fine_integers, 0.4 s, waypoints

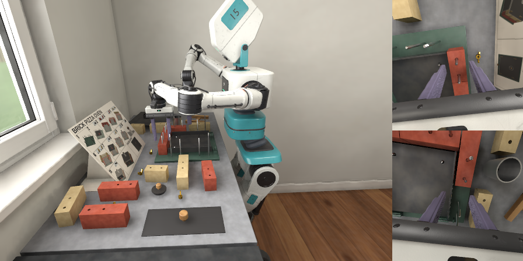R 340 -81 109, 0 0 -100, -1 -100 0, 59. L 479 117 90, 0 0 -100, 100 1 0, 59. Base. Camera 321 1106 521, -1 -93 -37, -100 3 -3
33974,-8071,10929,31379,-213,9,5889,47862,11739,8969,-22098,-22316,-26,5860,0,0,0

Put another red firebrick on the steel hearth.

33964,-8064,10953,31377,-212,12,5889,50476,18501,13885,-18382,-25497,-39,5060,-4,2,0
